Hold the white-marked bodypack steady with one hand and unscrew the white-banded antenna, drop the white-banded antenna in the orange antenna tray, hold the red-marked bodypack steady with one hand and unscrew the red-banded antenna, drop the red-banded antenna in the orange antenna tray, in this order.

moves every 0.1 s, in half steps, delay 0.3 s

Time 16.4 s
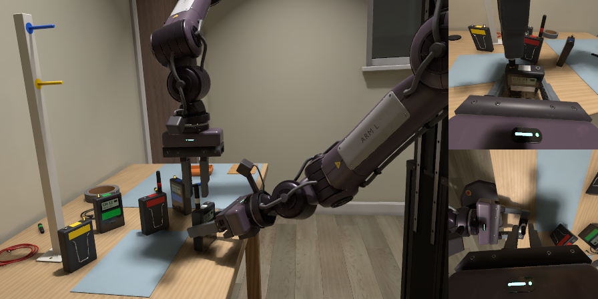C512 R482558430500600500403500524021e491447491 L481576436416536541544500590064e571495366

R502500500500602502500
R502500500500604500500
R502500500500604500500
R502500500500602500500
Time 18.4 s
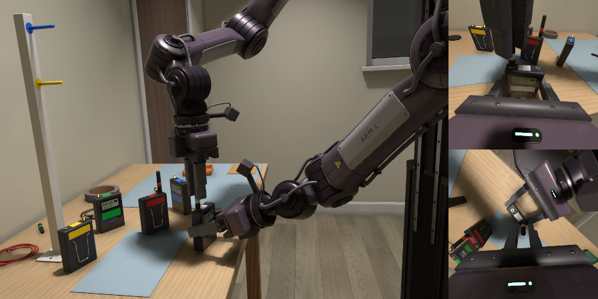C512 R482558430500600500545500411021e514478496 L481576436416536541544500590064e571495367

R502498500500580500500
R504500499500536500500
R502500500500508500500
hold
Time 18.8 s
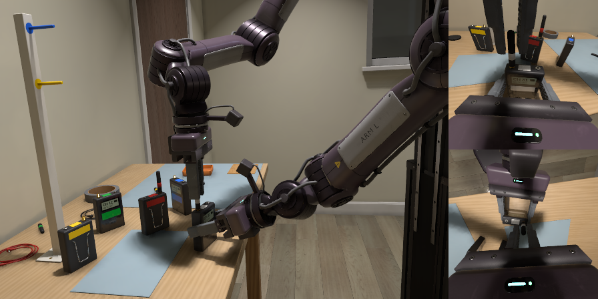C512 R482558430500600499470499405016e520483494 L481576436416536541544500590064e571495367

R500498500500500500484
hold
hold
hold
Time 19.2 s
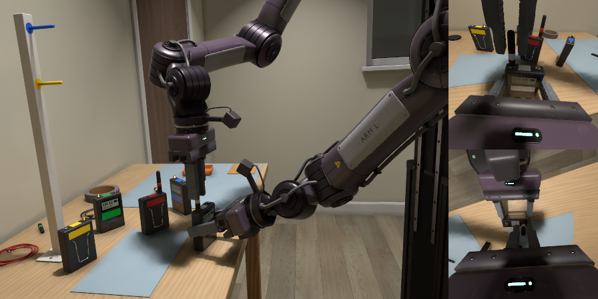C512 R482558429500600499462500408016e521484493 L481576436416536541544500590064e570495367

hold
hold
R502498502500476502500
R502498502500434502500
